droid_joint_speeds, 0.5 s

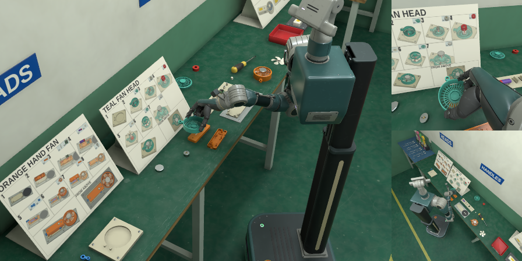R joints -8 18 -17 134 -18 -81 92, 458 -149 88, 52 34 -78, 54 -84 -1, 58, tips 15 -2 124, 15 95 127, 6 45 63, -10 42 56, -22 42 51. Torso joints 716. Base. Camera 485 1332 1337, -2 -75 -66, -100 2 0

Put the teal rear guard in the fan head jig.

[0.44, 0.02, -0.26, -0.32, 0.48, 0.19, -0.37, 0.56, 0.000, 0.000, 0.000, 0.000, 0.000, 0.000, 0.000, 0.000, 0.000, 0.000, 0.000, 0.000, 0.000, 0.000, 0.000, 0.001, 0.000, 0.000, 0.000]
